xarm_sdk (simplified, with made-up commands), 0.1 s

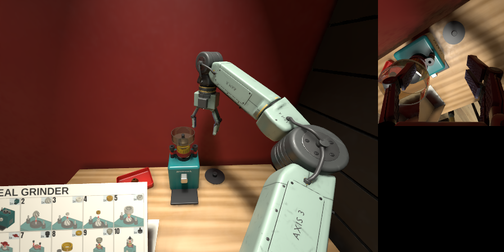R 739 132 301, 0 1 -100, -16 -99 -1, 85. Base. Camera 242 30 576, 83 29 -47, 33 -94 0
arm.set_servo_cartesian([739.0, 131.5, 300.8, -179.7, 0.0, -9.0])
arm.set_gripper_position(604)
base.move(0.0, 0.0, 0.0)

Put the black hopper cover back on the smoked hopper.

arm.set_servo_cartesian([759.1, 85.6, 267.7, -180.1, -0.3, -9.1])
arm.set_gripper_position(521)
